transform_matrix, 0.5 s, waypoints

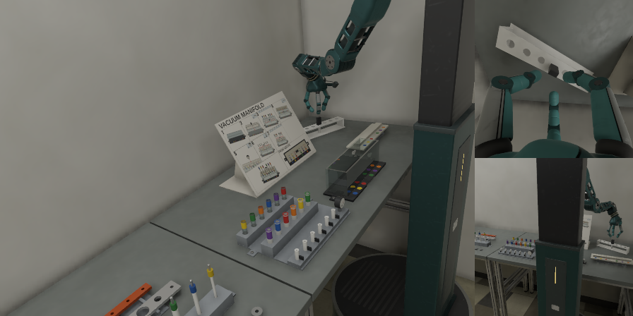R 494 -242 123, 0 0 -100, 34 94 0, 40, tips 0 -32 152, 23 13 152, -23 13 152. Base. Camera -429 1146 674, 68 -61 -41, -71 -69 -15
matrix: -0.940 0.341 -0.001 0.494 0.341 0.940 0.005 -0.242 0.003 0.004 -1.000 0.123; gripper: 0.040; thumb: 0.000 -0.032 0.152; index: 0.023 0.013 0.152; middle: -0.023 0.013 0.152
base: 0.000 0.000 0.000

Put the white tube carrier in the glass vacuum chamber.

matrix: -0.940 0.341 0.000 0.491 0.341 0.940 0.000 -0.245 -0.001 0.000 -1.000 0.083; thumb: 0.000 -0.029 0.153; index: 0.025 0.014 0.152; middle: -0.025 0.014 0.153
